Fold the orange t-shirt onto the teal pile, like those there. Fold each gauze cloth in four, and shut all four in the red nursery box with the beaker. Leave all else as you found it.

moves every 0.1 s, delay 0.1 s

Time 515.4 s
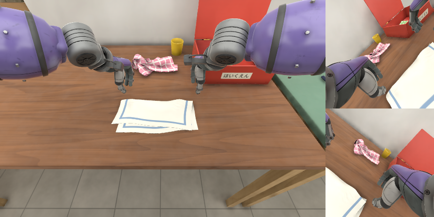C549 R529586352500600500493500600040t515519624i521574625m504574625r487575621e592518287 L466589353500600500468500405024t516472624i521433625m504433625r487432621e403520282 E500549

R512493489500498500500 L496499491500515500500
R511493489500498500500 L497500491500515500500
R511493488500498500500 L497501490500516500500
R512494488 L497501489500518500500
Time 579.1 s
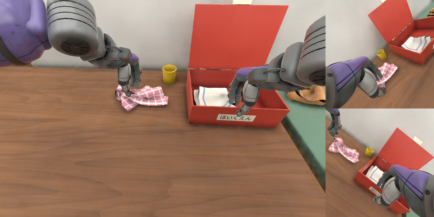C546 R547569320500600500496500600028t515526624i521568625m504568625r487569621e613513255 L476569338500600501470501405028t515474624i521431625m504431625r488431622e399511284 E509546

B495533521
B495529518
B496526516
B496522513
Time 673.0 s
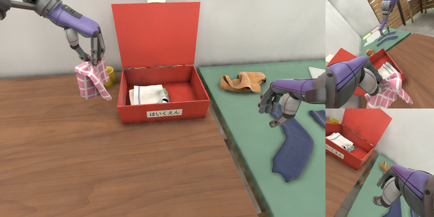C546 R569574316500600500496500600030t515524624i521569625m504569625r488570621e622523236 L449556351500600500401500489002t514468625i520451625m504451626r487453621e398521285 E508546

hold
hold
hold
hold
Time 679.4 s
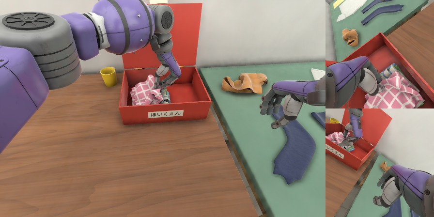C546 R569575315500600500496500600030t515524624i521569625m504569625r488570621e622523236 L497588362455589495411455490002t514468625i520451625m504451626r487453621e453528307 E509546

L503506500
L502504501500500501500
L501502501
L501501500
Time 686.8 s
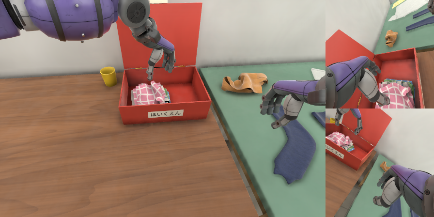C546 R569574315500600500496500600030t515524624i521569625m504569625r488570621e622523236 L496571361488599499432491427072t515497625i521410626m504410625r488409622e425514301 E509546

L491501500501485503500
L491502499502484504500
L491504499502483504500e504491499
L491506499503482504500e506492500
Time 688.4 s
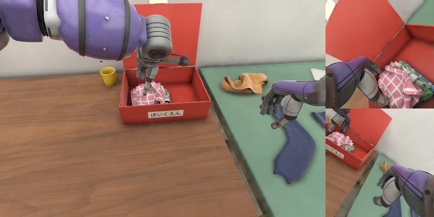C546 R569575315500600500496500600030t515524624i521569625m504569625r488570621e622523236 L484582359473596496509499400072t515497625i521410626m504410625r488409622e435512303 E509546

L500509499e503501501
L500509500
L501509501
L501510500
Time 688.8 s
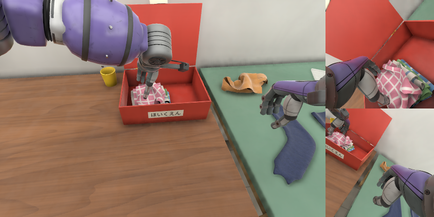C546 R569575315500600500496500600030t515524624i521569625m504569625r488570621e622523236 L484586359472596497509499400072t515497625i521410626m504410625r488409622e435513304 E509546

L501509500
L500508500
L500506500
hold
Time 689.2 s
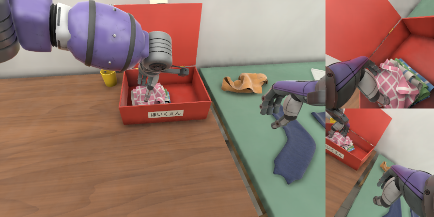C546 R569575315500600500496500600030t515524624i521569625m504569625r488570621e622523236 L484589359472596496509499400072t515497625i521410626m504410625r488409622e436515304 E509546

hold
hold
L502500500
L504501501
L506502501
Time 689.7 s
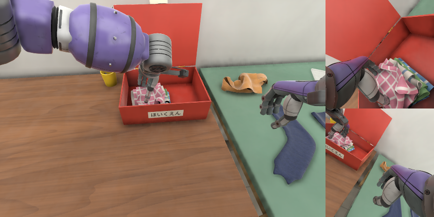C546 R569575315500600500496500600030t515524624i521569625m504569625r488570621e622523236 L484590359473596497509499400072t515497625i521410626m504410625r488409622e436515304 E509546

L507502500
L507502500
L507502501
L508501501
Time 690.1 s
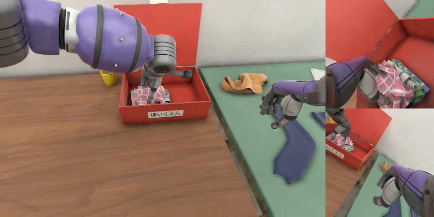C546 R569575315500600500496500600030t515524624i521569625m504569625r488570621e622523236 L487591360472596496509499400072t515497625i521410626m504410625r488409622e439516305 E509546

L509501501
L509501501
L509502501
L509501501
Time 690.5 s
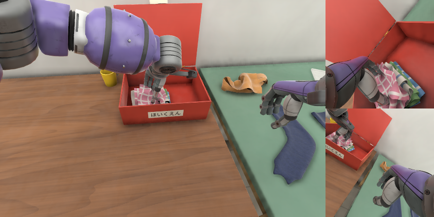C546 R569575315500600500496500600030t515524624i521569625m504569625r488570621e622523236 L490592360472596496509499400072t515497625i521410626m504410625r488409622e442517306 E509546

L509501501
L509501501
L509501501
L509501501e509498500
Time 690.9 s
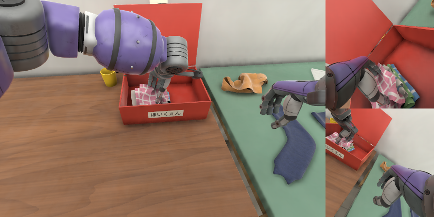C546 R569575315500600500496500600030t515524624i521569625m504569625r488570621e622523236 L494592361472596496509499400072t515497625i521410626m504410625r488409622e446518306 E509546

L508501501
L508501501
L506501501
L506502500
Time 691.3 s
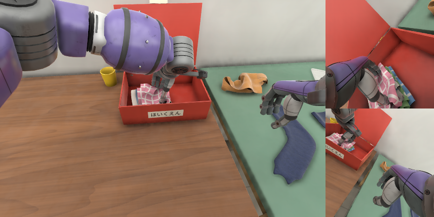C546 R569574315500600500496500600030t515524624i521569625m504569625r488570621e622523236 L497592361472596496509499400072t515497625i521410626m504410625r488409622e449518306 E509546

L505502501
L504504501
L503505500
L502507500
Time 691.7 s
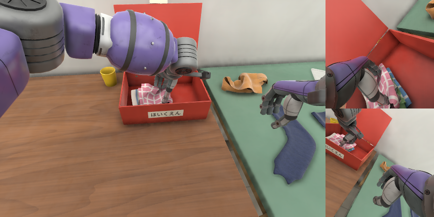C546 R569574315500600500496500600030t515524624i521569625m504569625r488570621e622523236 L499593361472596496509499400072t515497625i521410626m504410625r488409622e451519306 E509546

L502507500
L502506500
L502505500
L501502501i500499500
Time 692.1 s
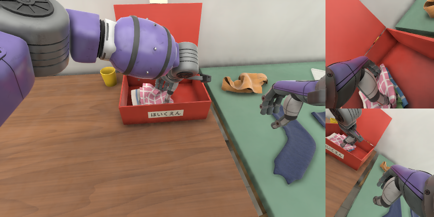C546 R569574315500600500496500600030t515524624i521569625m504569625r488570621e622523236 L500596361472596497509499400072t515497625i521410626m504410625r488409622e452521307 E509546

L501499500500500499500
L501494500500500498500i500499499
L500491500500500497500
L500488500500500497500
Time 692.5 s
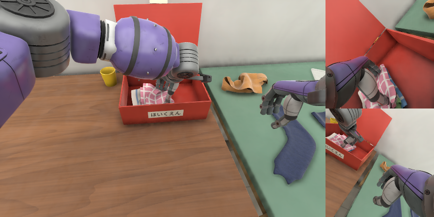C546 R569574315500600500496500600030t515524624i521569625m504569625r488570621e622523236 L501595361474596497509499400072t515497625i521410626m504410625r488409622e452521307 E509546

L500487500500500496500
L500486500501500496500i500500501
L499486500501500496500
L498486500500500496500e490489497
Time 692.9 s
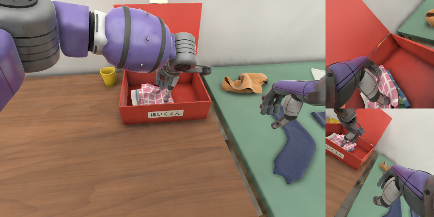C546 R569574315500600500496500600030t515524624i521569625m504569625r488570621e622523236 L501590361479598497509499400072t515497625i521409625m504410625r488409622e448518306 E509546

L497485500500499495500i500501500
L497483498501499495500
L496482498501499495500
L495482498500499494500
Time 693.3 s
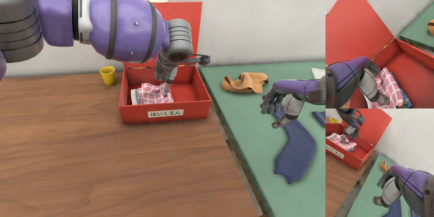C546 R569574315500600500496500600030t515524624i521569625m504569625r488570621e622523236 L500583361485599498510500400072t515497625i521410626m504410625r488409622e444514305 E509546

L494481498500499494500
L493480497501499494500
L494481497501499494500
L494484498501498494500
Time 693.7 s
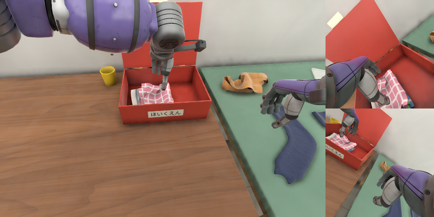C546 R569574315500600500496500600030t515524624i521569625m504569625r488570621e622523236 L498575360494600499511500401072t515497625i521410626m504410625r488409622e437511303 E509546

L496488499500499496500
L498494499500500498500
hold
hold
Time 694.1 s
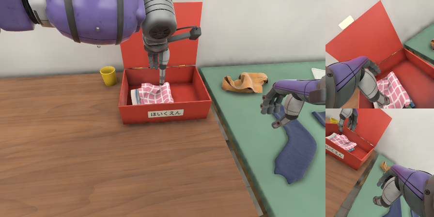C546 R569574315500600500496500600030t515524624i521569625m504569625r488570621e622523236 L497570359500600500512500401072t515497625i521410626m504410625r488409622e432509302 E509546

L499500501499502500500t500498500i500502500m500503500r500503500e498498499
L499500501499505500500t500492500i500508500m500508500r500509500e497498499
L498500502499510500500t500489500i500511500m500512500r500512500
L496501502498513501500t500489500i500511500m500512500r500512500
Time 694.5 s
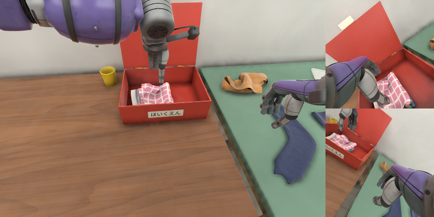C546 R569574315500600500496500600030t515524624i521569625m504569625r488570621e622523236 L497570360500600499509499400067t515495625i521412626m504413625r488412622e432509302 E509546

L496501503497514501500t500490500i500505500m500505500r500505500
L497501503498514501500t500497500i500505500m500505500r500504500
L497501503498515500500t500498500
L496500503497515500500i500502500m500501500
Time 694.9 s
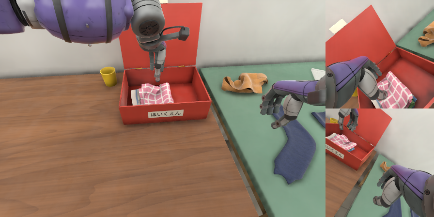C546 R569574315500600500496500600030t515524624i521569625m504569625r488570621e622523236 L495571361498600496489496401045t515483625i521423626m504423625r488423622e428511301 E509546

L496501503497514501500t500494499i500504499m500502499r500501500
L496502503497514501500t500499500i500501500m500501500e496502499
L497502503497514501500t500495499i500503499e497501499
L496501503497514501500t500501500i500499500m500499500
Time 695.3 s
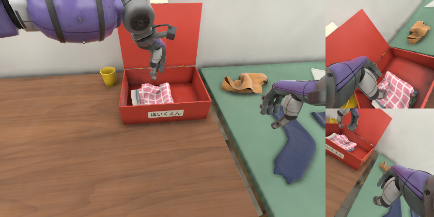C546 R569574315500600500496500600030t515524624i521569625m504569625r488570621e622523236 L494571362496600493469492405038t515480624i521427625m504426625r488425622e425513300 E509546

L496501503498514501500
L496502503497514501500
L497502503497514501500
L497503502497514501500
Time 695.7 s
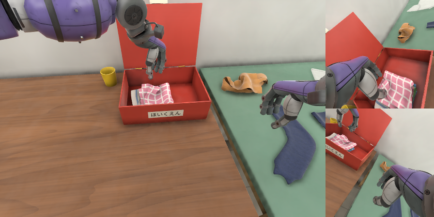C546 R569574315500600500496500600030t515524624i521569625m504569625r488570621e622523236 L492572363493599491453489413039t515480624i521426625m504426625r488425622e424515301 E509546

L496503502497514502500
L496503503497514502500
L496503503497514502500
L497503503497515502500
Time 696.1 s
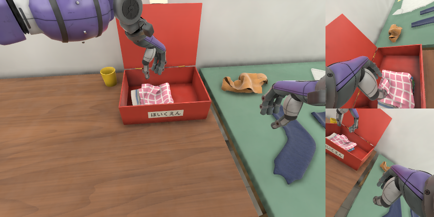C546 R569574315500600500496500600030t515524624i521569625m504569625r488570621e622523236 L490573363489599487437483425040t515481624i521426625m504425625r488425622e425518302 E509546

L496505502497517503500
L496506503497518504500
L495507503498518505500
L496507503498518506500e518501505
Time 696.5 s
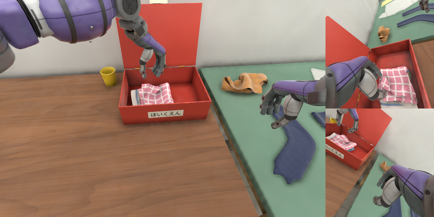C546 R569574315500600500496500600030t515524624i521569625m504569625r488570621e622523236 L488575365482597486420477444040t515481624i521426625m504425625r488425622e429521303 E509546

L496509502498518506500
L496508503498517506500
L496509502498515505500
L497508502499514504500
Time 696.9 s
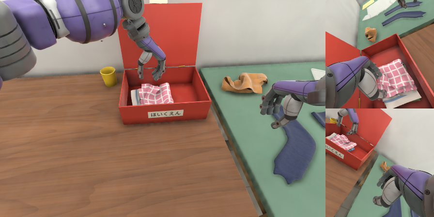C546 R569574315500600500496500600030t515524624i521569625m504569625r488570621e622523236 L486578366471595489411469467040t515481624i521426625m504425625r488425622e436523305 E509546

L497509501499511504500
L497509501499509503500
L499508501500506502500
L499508501
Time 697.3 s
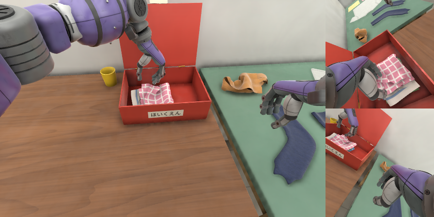C546 R569574315500600500496500600030t515524624i521569625m504569625r488570621e622523236 L485582367464593493408464483040t515481624i521426625m504425625r488425622e442525306 E509546

L500508500500501501500
L500507500
L500507500
L500507500
